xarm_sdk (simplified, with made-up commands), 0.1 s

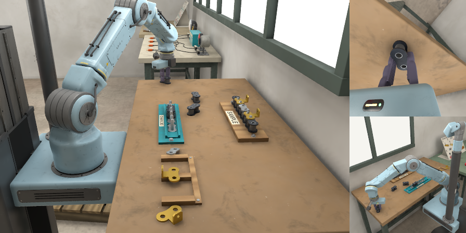R 342 554 23, 0 -1 -100, 70 71 -1, 24. Camera 316 -816 422, 4 92 -40, 100 -5 0
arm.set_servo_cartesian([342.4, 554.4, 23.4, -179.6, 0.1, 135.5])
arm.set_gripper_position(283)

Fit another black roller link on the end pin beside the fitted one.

arm.set_servo_cartesian([342.3, 553.4, 32.4, -179.6, 0.1, 135.5])
arm.set_gripper_position(179)
